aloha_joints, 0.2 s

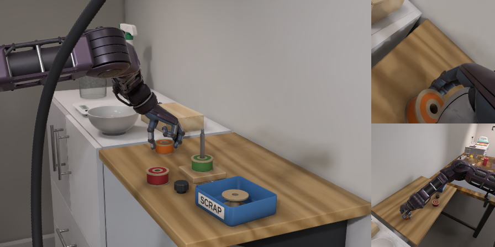R joints 100 3 -117 84 -118 61 -87, 560 89 22, 0 0 -100, 100 4 0, 45, tips 13 9 104, 20 67 105, 6 68 105, -8 34 52, -17 33 47. Torso joints 593. Base. Camera 227 -1186 439, 28 92 -26, 96 -29 0
[1.739, 0.053, -2.039, 1.467, -2.058, 1.063, -1.516, 0.56, 0.013, 0.009, 0.104, 0.020, 0.067, 0.105, 0.006, 0.068, 0.105, -0.008, 0.034, 0.052, -0.017, 0.033, 0.047, 0.593, 0.000, 0.000, 0.000]

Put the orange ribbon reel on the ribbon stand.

[1.743, 0.054, -2.037, 1.469, -2.055, 1.064, -1.519, 0.38, 0.013, 0.023, 0.103, 0.019, 0.060, 0.104, 0.006, 0.062, 0.104, -0.008, 0.034, 0.051, -0.017, 0.033, 0.045, 0.593, 0.000, 0.000, 0.000]
